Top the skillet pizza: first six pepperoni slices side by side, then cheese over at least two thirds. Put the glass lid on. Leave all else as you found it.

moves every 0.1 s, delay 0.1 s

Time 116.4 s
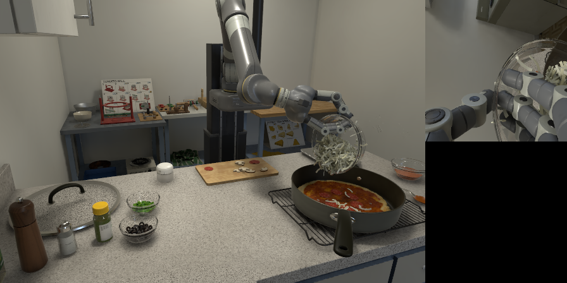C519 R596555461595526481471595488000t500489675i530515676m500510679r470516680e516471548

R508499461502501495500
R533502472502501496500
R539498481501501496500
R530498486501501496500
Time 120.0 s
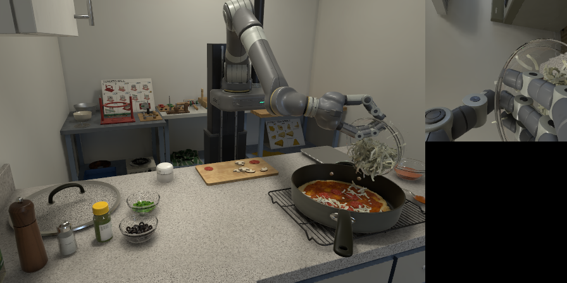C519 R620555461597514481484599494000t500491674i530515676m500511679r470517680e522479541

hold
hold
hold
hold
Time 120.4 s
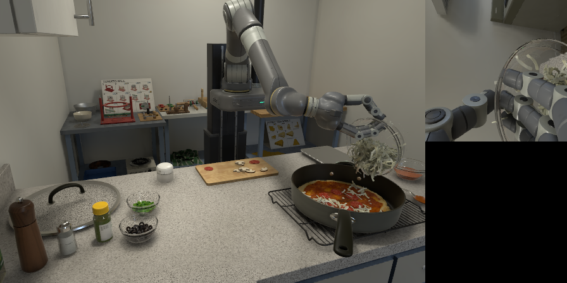C519 R620555461597514481484599494000t500491674i530515676m500511679r470517680e522479541

hold
hold
R486497511501500498500
R472497520
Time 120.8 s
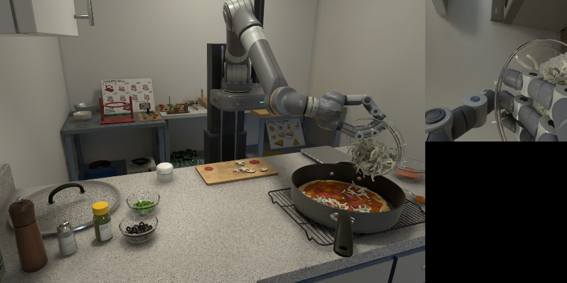C519 R620555461597514481484599494000t500491674i530515676m500511679r470517680e522479541

R478496527501500497500
R491496528
R478497515502499497500
R456498499502500497500
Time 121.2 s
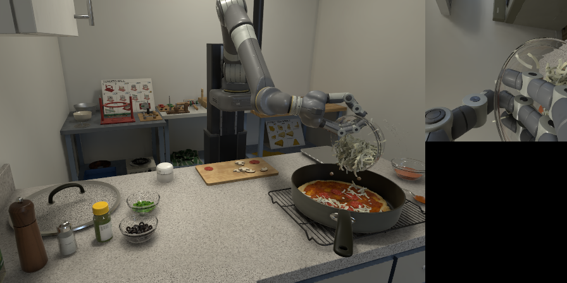C519 R610555471597512481486599495000t500491674i530515676m500511679r470518680e516474546

R461498493501500497500e478508499
R479499494501499497500
R477501488
R465499477501500498500
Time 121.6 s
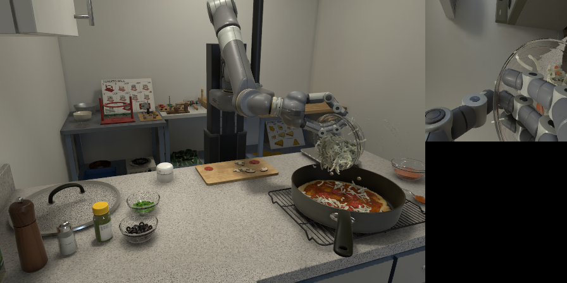C519 R594555468598510481490599496000t500490674i530515676m500511679r470517680e507477545

R478499477501500497500
R505501486501500497500
R515501502502500498500
R509498515501501497500
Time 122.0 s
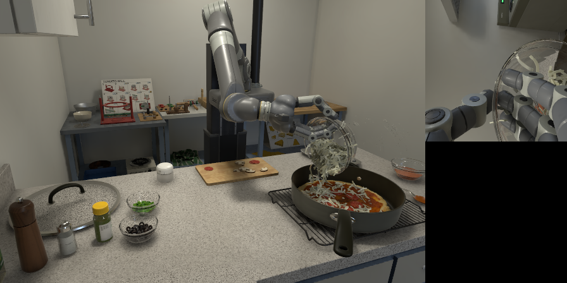C519 R588556459598508481492600497000t500490674i530515676m500511679r470517680e505481542

R518496525501501496500
R537496530
R536497524502499498500
R521498511502499497500
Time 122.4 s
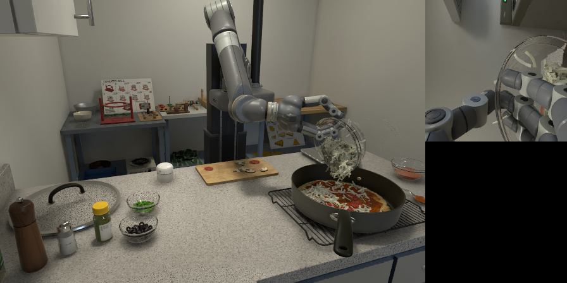C519 R597556469598505481494600498000t500491674i530515676m500511680r470518680e508478544

R522497495
R534498486501500497500
R527500477
R509499468501500498500
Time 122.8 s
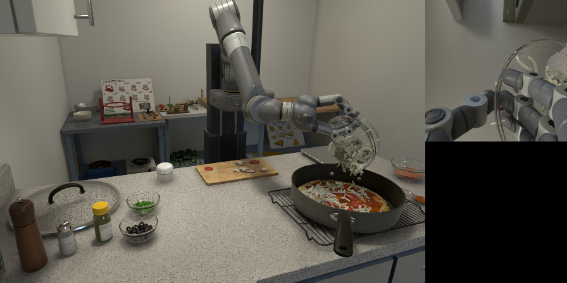C519 R608556466598503481497600500000t500491674i530515676m500511680r470517680e513483540

R506498468501501497500
R517501476501501498500
R522500489
hold
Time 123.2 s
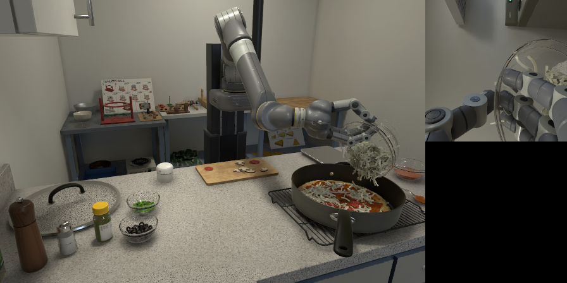C519 R611556453598501481499600500000t500490674i530515676m500511680r470517680e517489535

R501496502
hold
hold
hold
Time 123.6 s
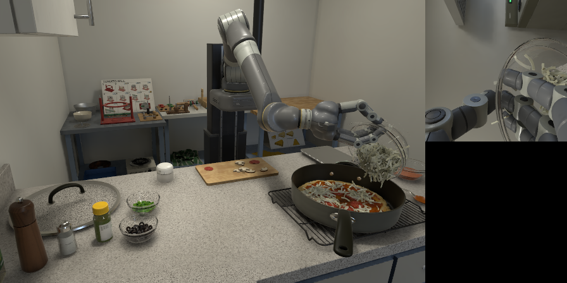C519 R614556452598501480499600500000t500491674i530515676m500511680r470518680e518490535

hold
hold
hold
R501497502501500499500
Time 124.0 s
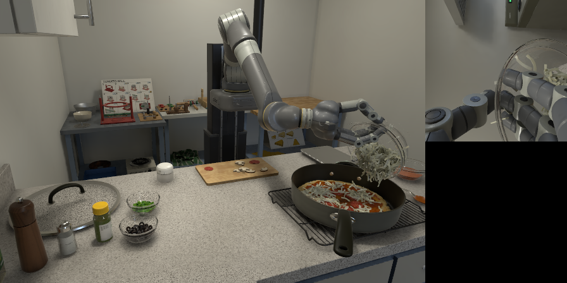C519 R614556453598501480499600500000t500491674i530515676m500511680r470517680e518490535

hold
hold
hold
hold
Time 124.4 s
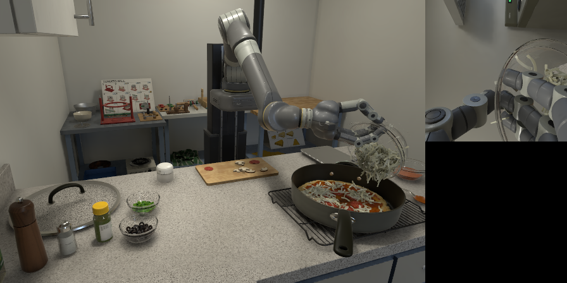C519 R614556453598501480499600501000t500491674i530515676m500511680r470518680e518489535

hold
hold
hold
hold
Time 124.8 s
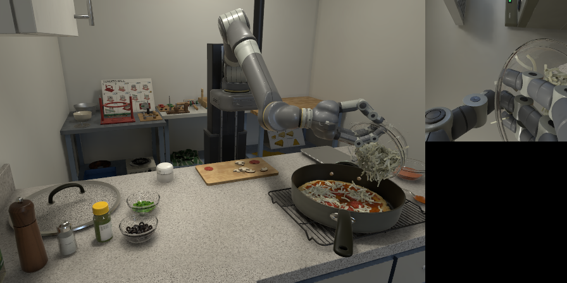C519 R615556453598501480499600501000t500491674i530515676m500511680r470517680e518489535

hold
hold
hold
hold
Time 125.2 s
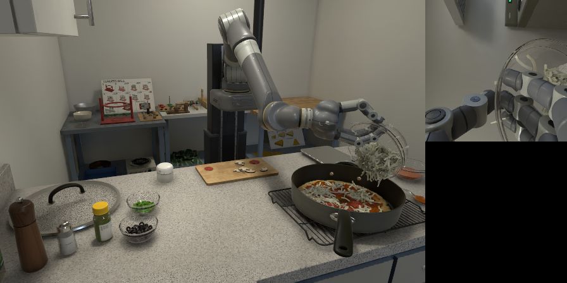C519 R615556453598501480499600501000t500491674i530515676m500511680r470517680e518489535

hold
hold
hold
hold
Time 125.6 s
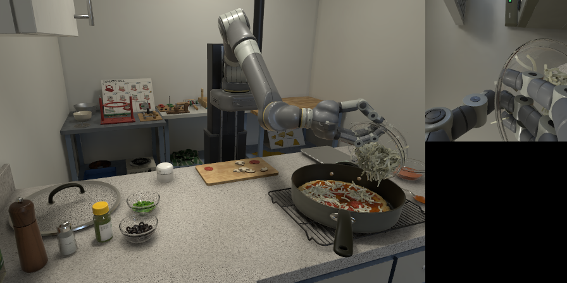C519 R615556453598501480499600501000t500491674i530515676m500511680r470517680e518489535

hold
hold
hold
hold
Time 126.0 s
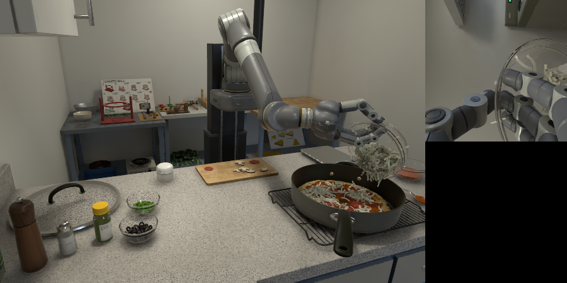C519 R615556453598501480499600501000t500491674i530515676m500511680r470517680e518489535

hold
hold
R495498486501500498500
R492499473
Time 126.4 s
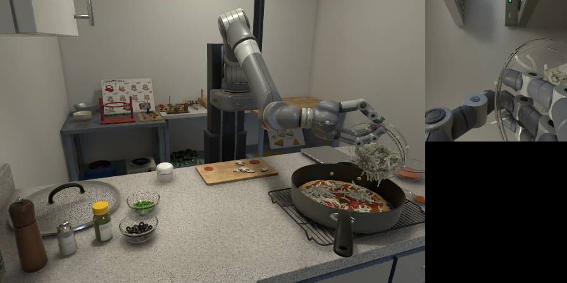C519 R615556452598501481499600501000t500491674i530515676m500511680r470517680e518491534

R500500474501500498500
R508499483501500497500
R490497483
R465497479501501498500
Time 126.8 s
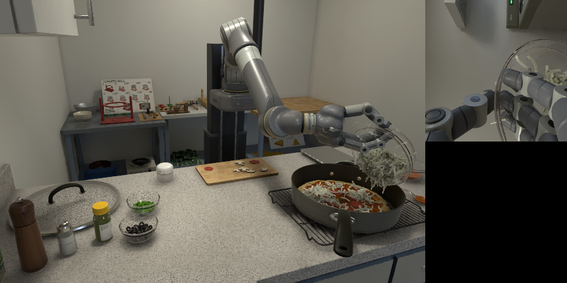C519 R614556442598499482502600501000t500491674i530515676m500511680r470517680e520500530

R467498486502501498500
R484498496
R479497495501500497500
R461498488
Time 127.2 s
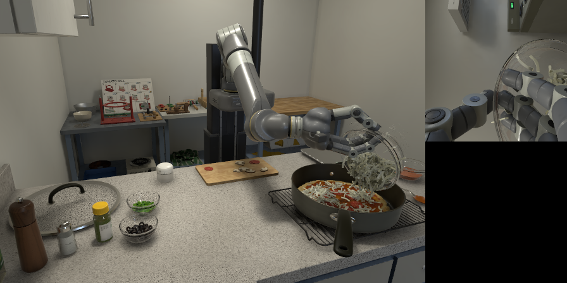C519 R603556436598498481503600503000t500491674i530515676m500511679r470517680e516503529

R464499494501501497500
R483498508
R486496516501500498500
R478496516
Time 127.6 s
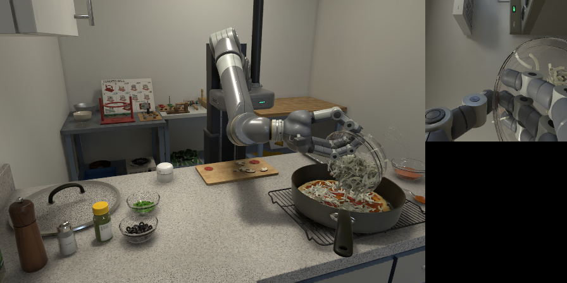C519 R589556434598496480505600503000t500490674i530515676m500511679r470517680e509503530

R494500519501500497500
R521498525
R526497522501499498500
R514497512501499498500
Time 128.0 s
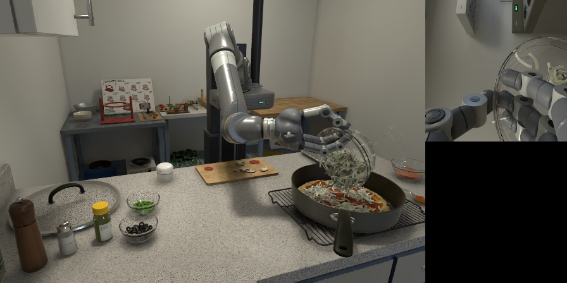C519 R588556441598494479507600504000t500490674i530514676m500511680r470518680e507499532

R514500509502500497500
R526500513
R527499514
R514496507500499499500
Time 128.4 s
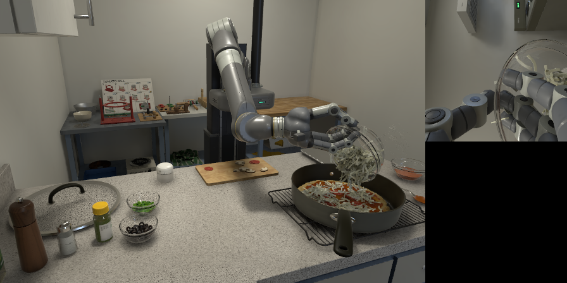C519 R598556448598492479509599505000t500490674i530515676m500511680r470517680e510496533

hold
hold
R501499502
hold
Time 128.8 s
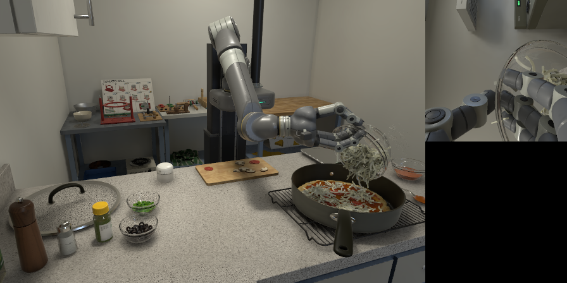C519 R598557448598492480509599505000t500491674i530515676m500511680r470517680e510496533

hold
R499499500501500498500
hold
hold
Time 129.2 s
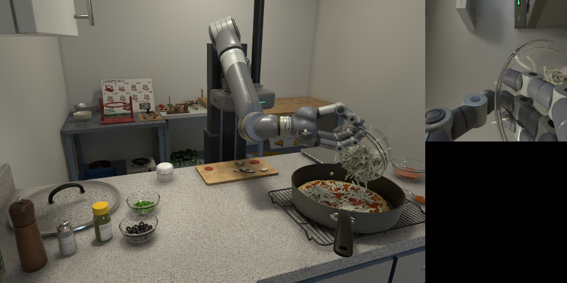C519 R599557448598492480510599505000t500491674i530515676m500511680r470517680e510496533

hold
hold
hold
hold
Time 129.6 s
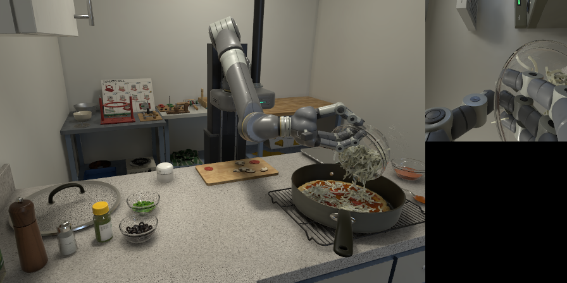C519 R599556448598492480510599505000t500491674i530515676m500511680r470517680e510496533

hold
hold
hold
hold
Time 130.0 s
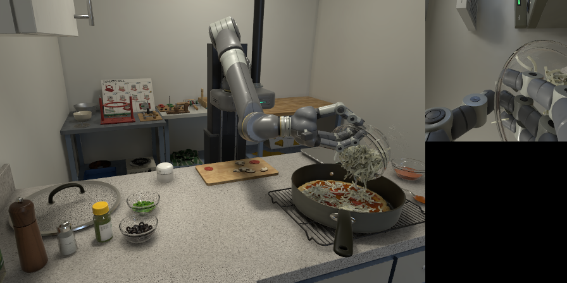C519 R599556448598492480510599505000t500491674i530515676m500511680r470517680e510496533

hold
hold
hold
hold
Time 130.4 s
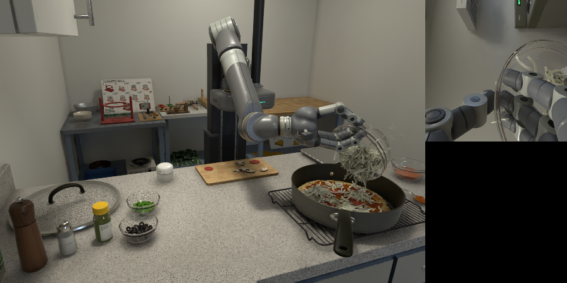C519 R599556448598492480510599505000t500491674i530515676m500511680r470517680e510496533

hold
hold
hold
hold
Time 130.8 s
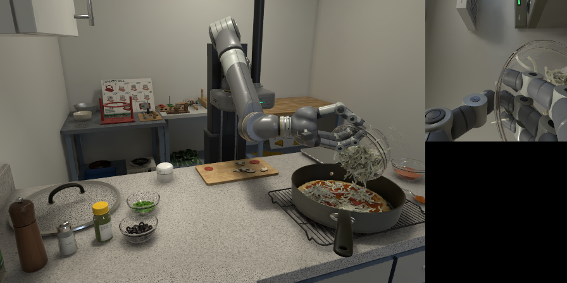C519 R599556448598492480510599505000t500491674i530515676m500511680r470517680e510496533

hold
hold
hold
hold
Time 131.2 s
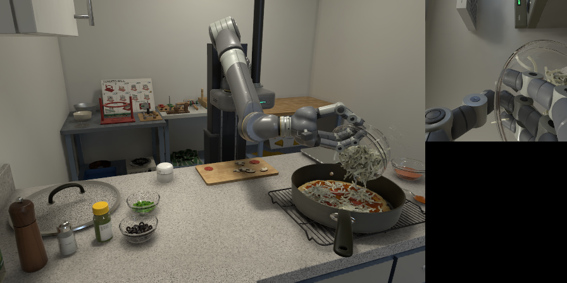C519 R599556448598492480510599505000t500491674i530515676m500511680r470517680e510496533

hold
R498498502
R487498510501500498500
R479498520
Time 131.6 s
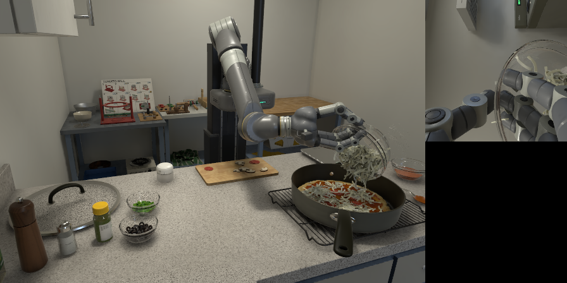C519 R599556448598492480510599505000t500491674i530515676m500511680r470517680e510496533

R490497530501500498500
R505497536501500498500
R496499531502500497500
R479500522
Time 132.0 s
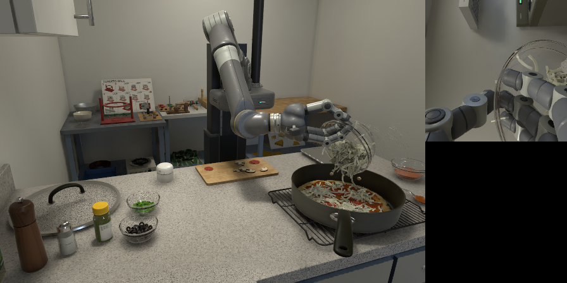C519 R595556462597490479511599506000t500491674i530515676m500511680r470517680e503489539

R498499523501499498500
R529498526501499498500
R534499513501499498500
R518500493501499497500
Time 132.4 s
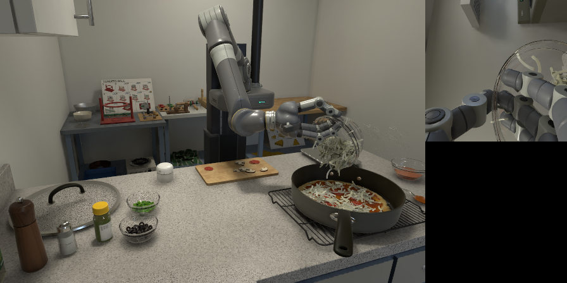C519 R597556472597489479513599507000t500490674i530515676m500511679r470516680e504486540

R514500485
R523500486501500498500
R513498478501500498500
R492498468501500498500
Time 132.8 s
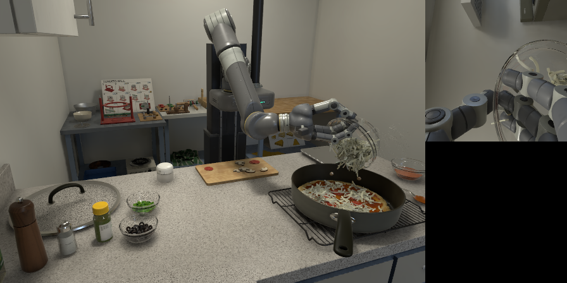C519 R604557466597487479515599508000t500490674i530515676m500511680r470517680e507490537

R500500469501501498500
R524501478501501498500
R525500479501500498500
R505498471502500498500
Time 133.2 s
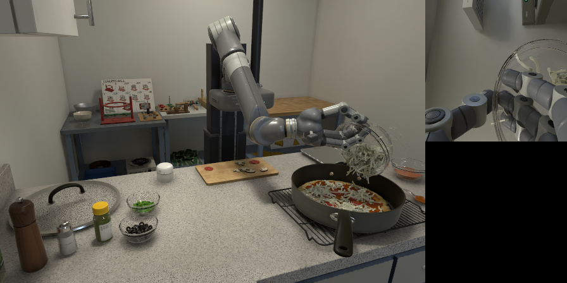C519 R607557454597485479517598508000t500490674i530514676m500511679r470517680e512497532

R496499467502501497500
R505499473
R512499488
R507497497
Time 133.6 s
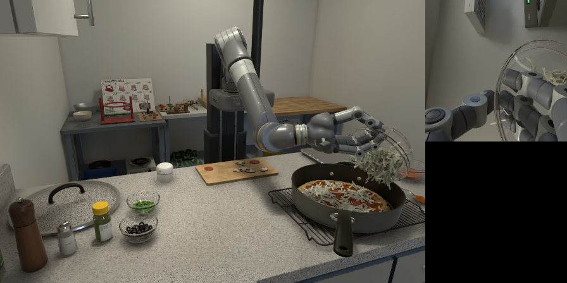C519 R611557441597484480519598510000t500490674i530514676m500511679r470517680e518506528

hold
hold
hold
hold
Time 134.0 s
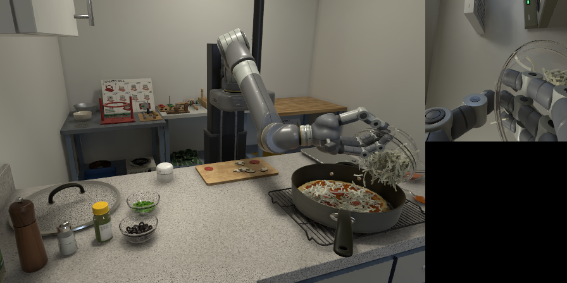C519 R612557441596483479519598510000t500491674i530514676m500511680r470517680e518506528

hold
hold
hold
hold
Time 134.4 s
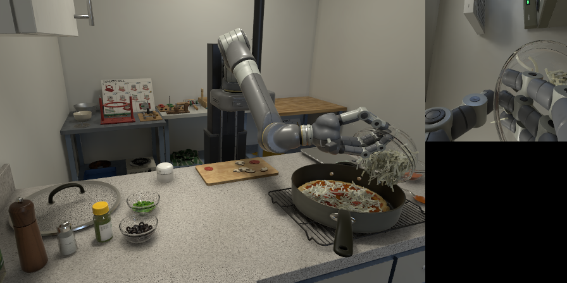C519 R612557441596484479519598510000t500491674i530514676m500511679r470516680e518506528

hold
hold
hold
hold
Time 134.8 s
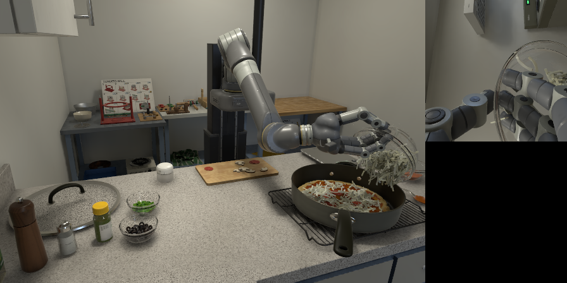C519 R612557441596484479519598510000t500491674i530514676m500511679r470517680e518506528

hold
hold
hold
hold
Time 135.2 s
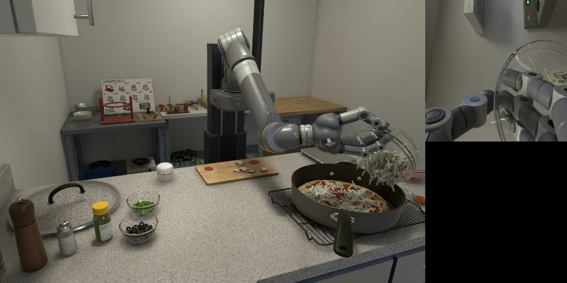C519 R612557441596484479519598510000t500491674i530514676m500511679r470516680e518506528

hold
hold
hold
hold
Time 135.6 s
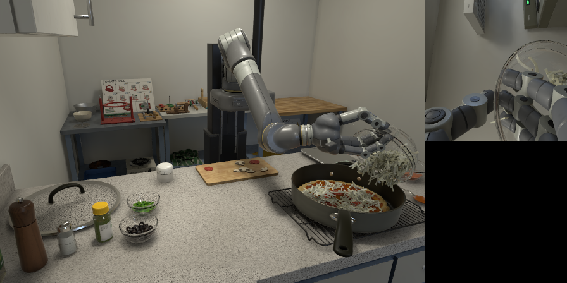C519 R612557441596484479519598510000t500491674i530514676m500511679r470517680e518506528

hold
hold
hold
hold
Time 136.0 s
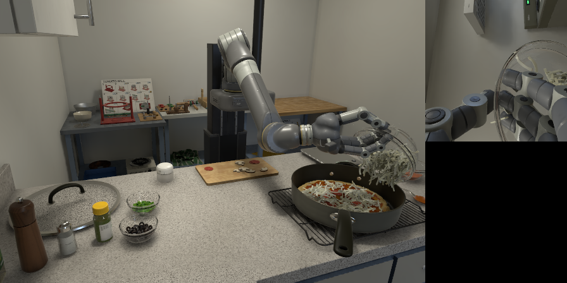C519 R612557441596484479519598510000t500491674i530514676m500511679r470517680e518506528

hold
hold
hold
hold
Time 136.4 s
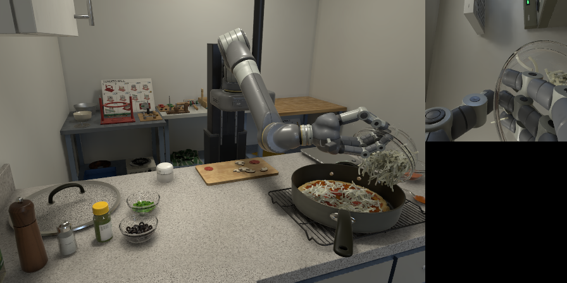C519 R612557441596484479519598510000t500491674i530514676m500511679r470516680e518506528

R482498491501500498500
R466498483501500497500
R471498486
R486498493501500497500
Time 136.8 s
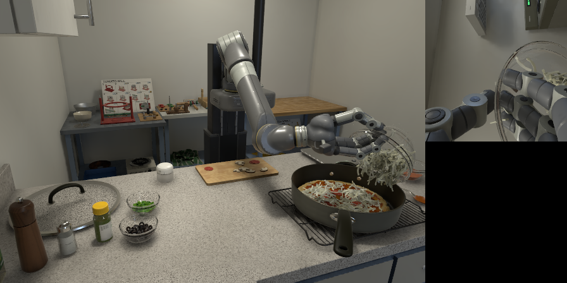C519 R603557436596482479520597510000t500491674i530514676m500511679r470517680e515510527

R477497491
R458498485501500497500
R462498490
R480498502501501498500
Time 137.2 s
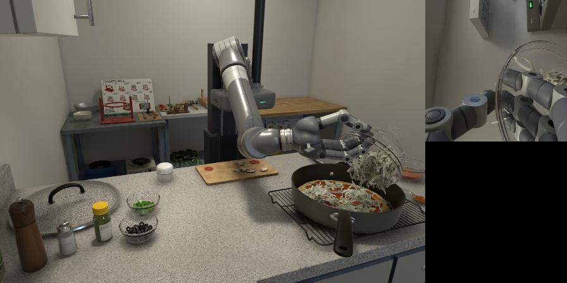C519 R590557431596480479522597511000t500491674i530514676m500511679r470517680e510515527

R477495505501500497500
R462496503501500497500
R470499513502500497500
R490498527
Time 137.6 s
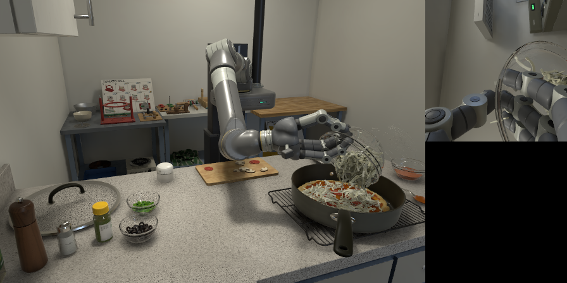C519 R580556432595479478524596512000t500491674i530514676m500511679r470517680e505515528

R493495531501499497500
R483496525
R500500522501500497500
R528499525
